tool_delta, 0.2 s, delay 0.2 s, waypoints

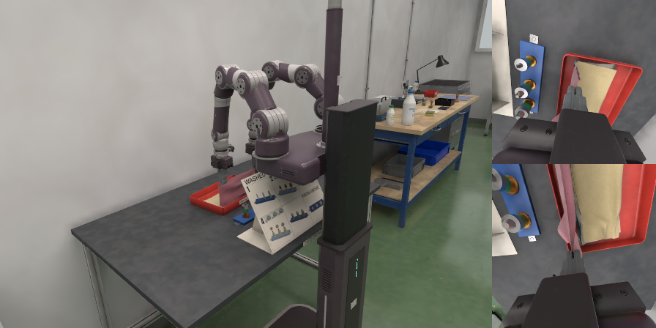R 27 613 1632, 0 100 -1, -78 0 63, 2. L -130 611 1457, 0 100 0, -78 0 63, 2. Base. Camera 761, -1 34 94, 100 4 0

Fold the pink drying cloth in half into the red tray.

R499508513500500501501 L500508514499500501501 B500500500
